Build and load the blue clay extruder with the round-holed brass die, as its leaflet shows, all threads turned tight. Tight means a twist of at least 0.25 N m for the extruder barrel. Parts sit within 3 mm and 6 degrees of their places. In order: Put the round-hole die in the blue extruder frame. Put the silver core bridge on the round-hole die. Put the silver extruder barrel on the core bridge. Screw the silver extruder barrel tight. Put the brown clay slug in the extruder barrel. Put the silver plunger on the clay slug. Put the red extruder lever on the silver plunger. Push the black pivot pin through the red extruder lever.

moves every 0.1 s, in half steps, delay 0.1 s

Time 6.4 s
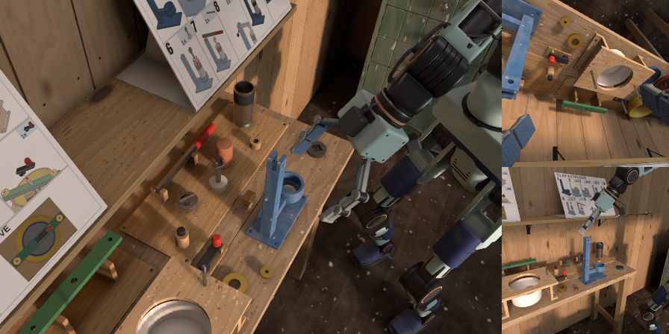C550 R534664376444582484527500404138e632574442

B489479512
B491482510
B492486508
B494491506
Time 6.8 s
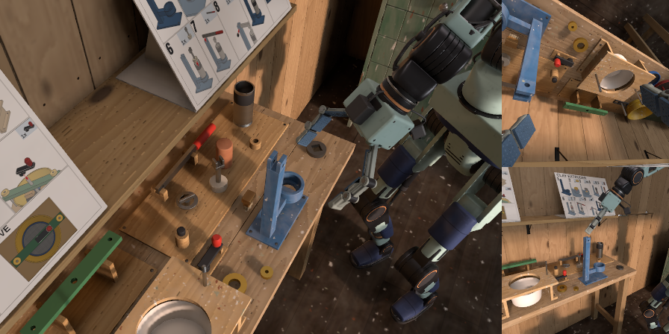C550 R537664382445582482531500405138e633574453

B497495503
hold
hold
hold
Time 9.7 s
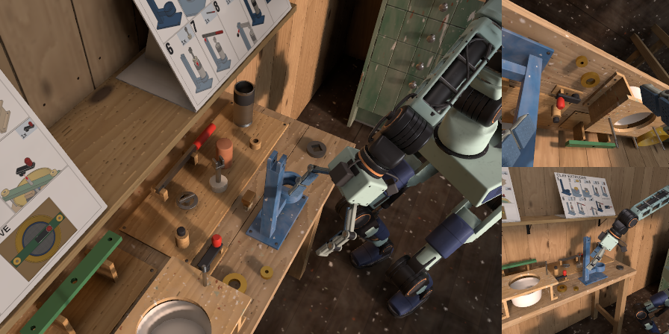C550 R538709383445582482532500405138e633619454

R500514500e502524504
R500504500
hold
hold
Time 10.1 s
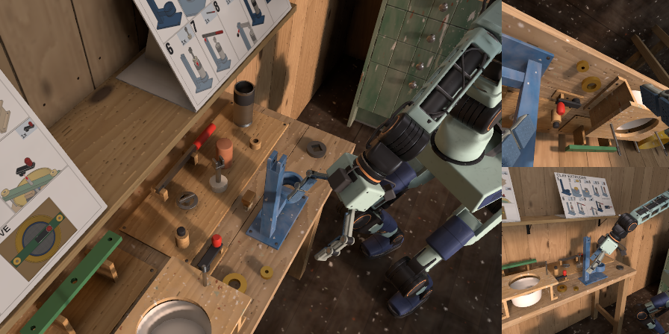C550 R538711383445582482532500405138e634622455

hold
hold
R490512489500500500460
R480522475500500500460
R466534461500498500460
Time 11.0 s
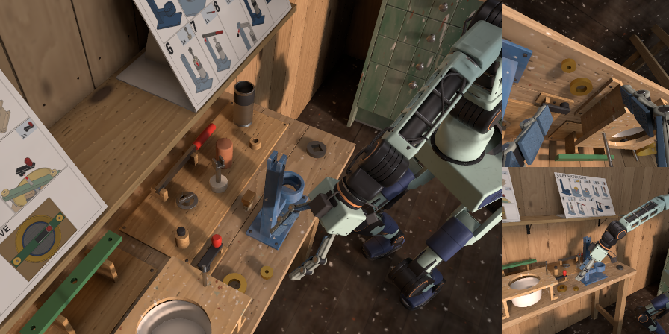C550 R526723372446582481533500406083e619632442

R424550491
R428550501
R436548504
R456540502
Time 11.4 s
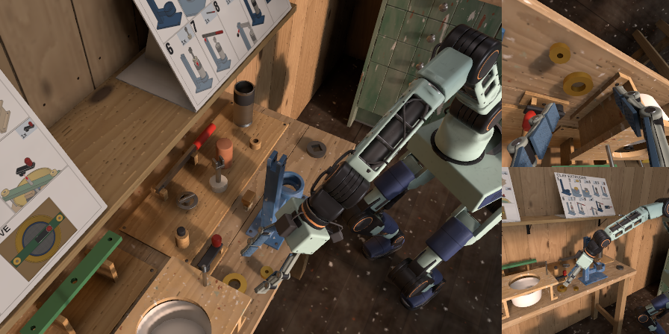C550 R511734370446582481533500406080e607642437

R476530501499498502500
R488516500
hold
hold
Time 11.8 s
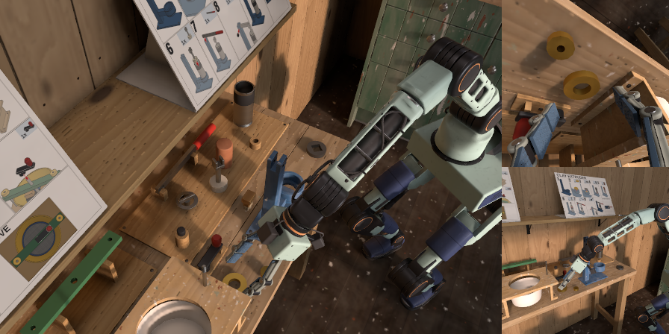C550 R506740370446582480534500406080e604645436

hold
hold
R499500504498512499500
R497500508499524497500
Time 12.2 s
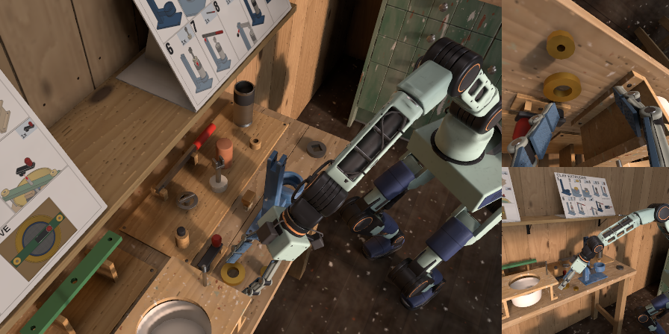C550 R506739370445582481533500406080e605645435

R498500511502536494500
R495500516502546494500
R496498517502550494500
R497498515502548494500
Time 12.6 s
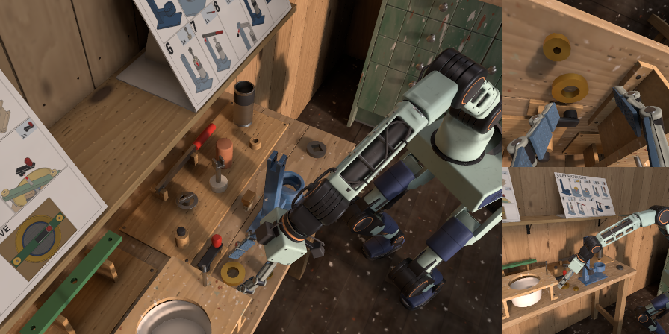C550 R505739373446584497505499400080e606650427

R497500512501538496500
R497502508499526497500
R498500506501514498500
hold
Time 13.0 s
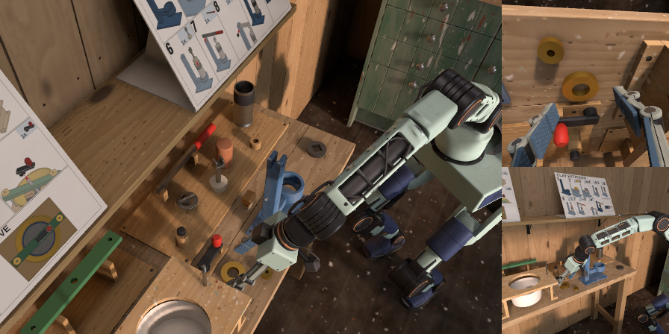C550 R505739375449586510479500402080e605656423

hold
hold
R494514501
R488528504
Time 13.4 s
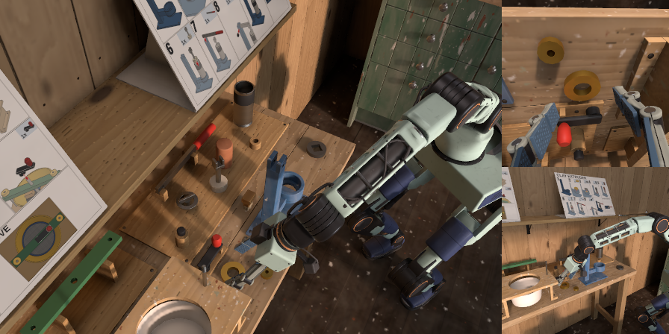C550 R504740376449586511479500402080e604656422

R487532506
R491524503
R494512501
hold
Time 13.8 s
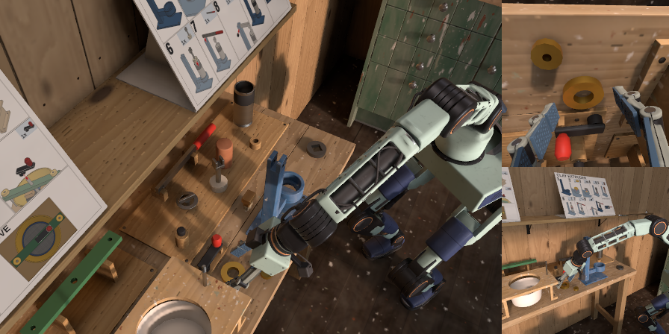C550 R502745376450586511479500402080e603659422

hold
R500500500500500500465
hold
hold
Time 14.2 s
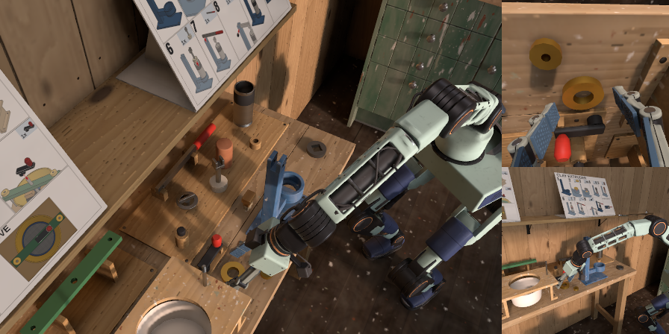C550 R502745376449586511479500402071e602659422

hold
hold
hold
hold
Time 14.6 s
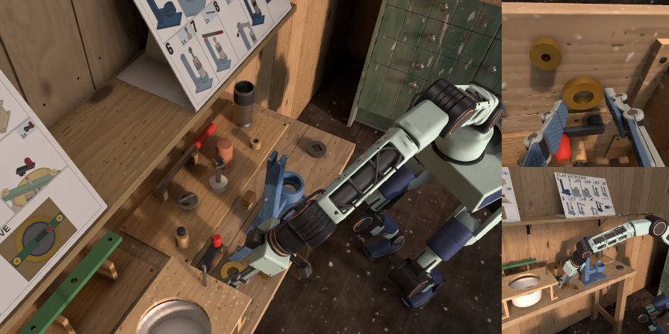C550 R502745376450586511479500402054e602659422

hold
R503480499
R509458501500498500500
R536442504500492500500
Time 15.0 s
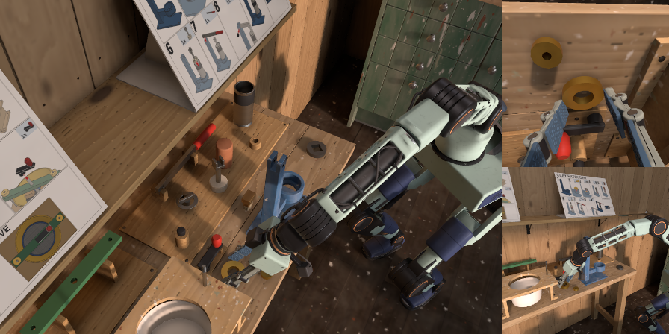C550 R503741376449586511479500402054e604657423

R567444508498486499500
R585446512499482497500e559414548
R590448520502482497500e559420555
R586450532502480497500
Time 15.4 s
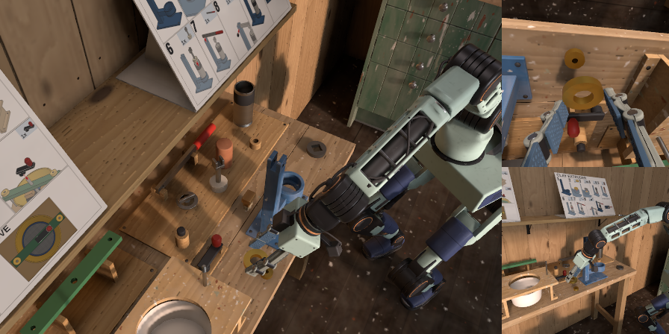C550 R519730379449586504492500400054e616639432

R583450542502478497500
R573454560501478496500
R561460571499480497500
R544468586501478498500
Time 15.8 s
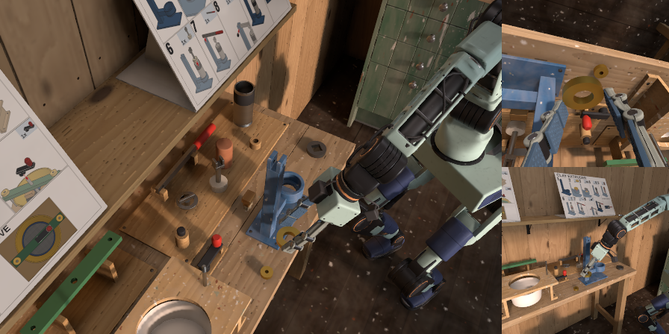C550 R535720391450586495508499400054e630625449

R531476596501478498500
R512488603501478498500
R496496602500478500500
R483504599502478501500
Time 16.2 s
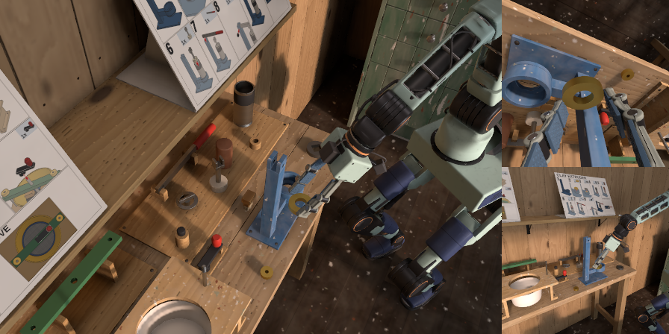C550 R539717412451586487525499403054e639619465

R478508588502480501500
R480508568502486501500
R486506548502490501500
R494502524
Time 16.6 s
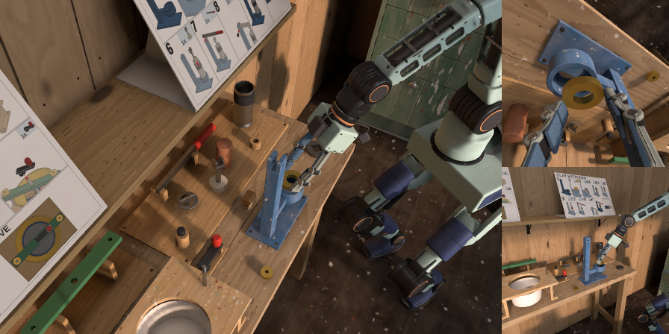C550 R535719427453586481537500407054e640618469

hold
hold
hold
R500510500
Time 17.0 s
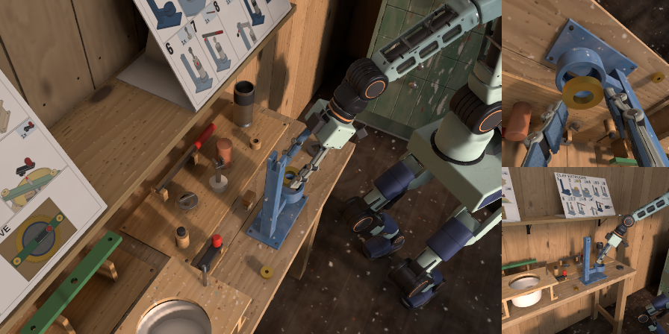C550 R534719428453586482537501407054e640618470

R503520499
R503522499
R502514501
R500512500
